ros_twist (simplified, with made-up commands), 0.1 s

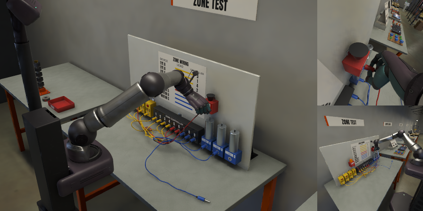R 693 -87 267, 36 2 -93, 3 -100 -1, 3, tips 17 34 106, 18 58 108, 6 46 63, -10 43 55, -22 42 51. Base. Camera -447 -1127 1077, 56 70 -45, 77 -64 -2

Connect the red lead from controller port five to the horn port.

twist: {linear: {x: 0.026, y: 0.001, z: -0.005}, angular: {x: 0.00, y: 0.00, z: 0.00}}
gripper: {position: 0.000}
thumb: {thumb_x: 0.000, thumb_y: 0.000, thumb_z: 0.000}
index: {index_x: 0.000, index_y: 0.000, index_z: 0.000}
middle: {middle_x: 0.000, middle_y: 0.000, middle_z: 0.000}
ring: {ring_x: 0.000, ring_y: 0.000, ring_z: 0.000}
little: {little_x: 0.000, little_y: 0.000, little_z: 0.000}
cmd_vel: {linear: {x: 0.000, y: 0.000}, angular: {z: 0.00}}
